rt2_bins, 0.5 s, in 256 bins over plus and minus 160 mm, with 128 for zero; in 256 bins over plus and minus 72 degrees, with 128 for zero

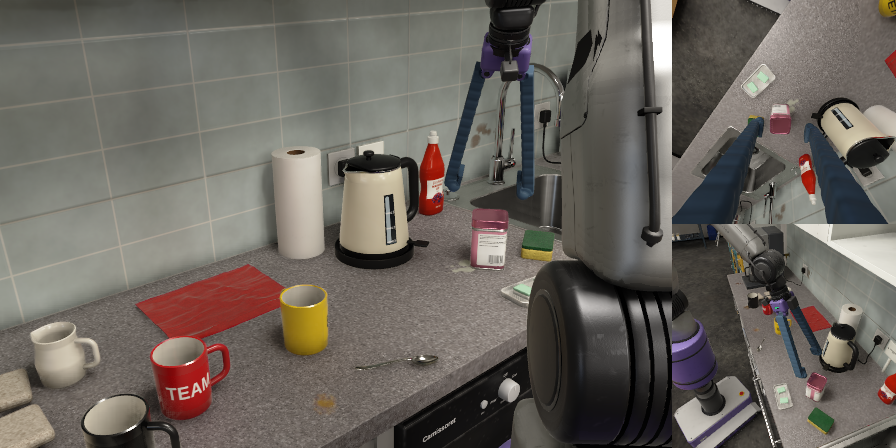R 328 -672 1112, 15 -38 -92, 97 22 6, 108. Camera 36 452 1489, 46 -80 -38, -87 -49 -3

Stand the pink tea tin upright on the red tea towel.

0 132 123 123 125 133 132 110
